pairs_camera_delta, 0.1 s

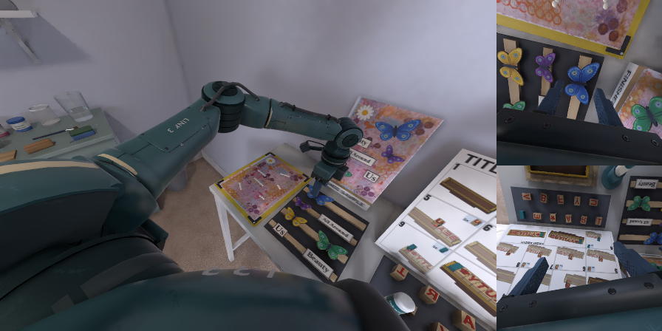R 437 105 206, 0 73 68, -85 -36 39, 110. L 239 73 549, 1 73 68, 74 -46 49, 52. Base. Camera 486, 0 -73 -68

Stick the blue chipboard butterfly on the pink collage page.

L: position x=+1 y=+5 z=+4 rotation rx=+0.0 ry=-0.4 rz=-0.3 | base forward=+0 left=+0 turn_left=+0.0
